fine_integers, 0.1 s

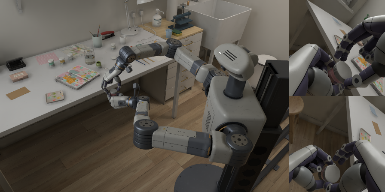R 617 -232 111, -3 -4 -100, 93 36 -5, 49, tips 18 15 124, 23 79 125, 6 79 125, -10 40 66, -21 39 59. L 628 -241 72, 52 -83 -22, -85 -53 0, 10, tips 9 -25 123, 18 -53 124, 6 -46 60, -10 -43 56, -22 -42 51. Base. Camera 372 809 886, 5 -79 -61, -100 -7 1
61707,-23202,11052,-17736,-25845,817,4862,1762,1547,12429,2347,7929,12539,623,7889,12515,-970,4040,6605,-2148,3880,5906,62844,-24125,7225,18163,-10026,14426,985,946,-2487,12266,1770,-5343,12356,635,-4602,6011,-1042,-4289,5595,-2184,-4195,5090,0,0,0

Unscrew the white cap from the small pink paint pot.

61763,-23114,11041,-22990,-21548,781,4969,1547,1427,12429,2340,7940,12537,627,7908,12519,-971,4038,6616,-2145,3889,5891,62860,-24056,7247,18179,-10016,14432,0,1847,-7388,9667,2482,-1618,9744,644,-4468,6357,-1054,-4248,5618,-2104,-4108,5137,-2,-4,0
